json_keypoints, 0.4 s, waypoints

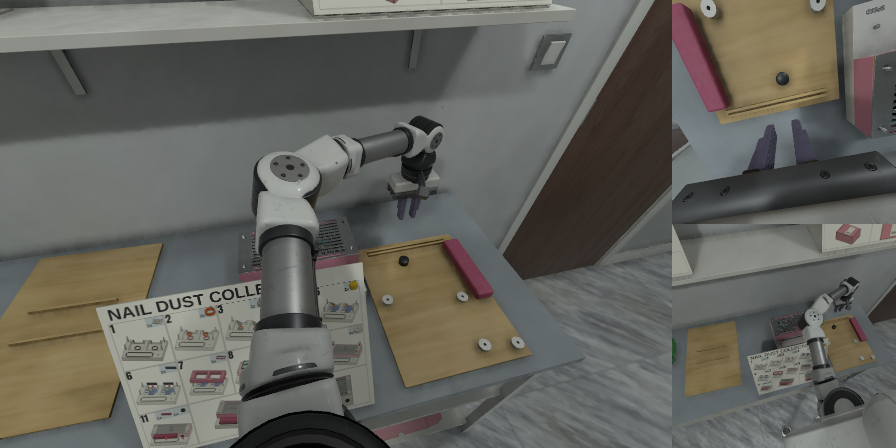R 785 -324 143, -1 0 -100, -1 100 0, 22. Base. Camera 250 -18 673, 70 -15 -70, -21 -98 0
{"arm": {"points": [786.1, -324.5, 263.2, 785.2, -345.7, 143.2, 784.6, -303.2, 143.2]}, "base": [0.0, 0.0, 0.000]}

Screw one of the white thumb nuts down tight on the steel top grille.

{"arm": {"points": [671.1, -257.2, 218.3, 684.1, -282.7, 98.3, 656.6, -232.3, 98.3]}, "base": [0.0, 0.1, 0.000]}
